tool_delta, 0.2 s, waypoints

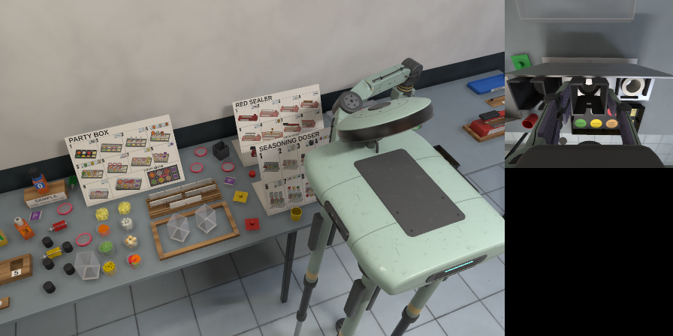R 658 1154 1440, -1 100 -1, 93 1 36, 55. Base. Camera 2107, 0 72 69, 100 0 0

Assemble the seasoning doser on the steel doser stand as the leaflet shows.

R500500505500500500491 B500500500
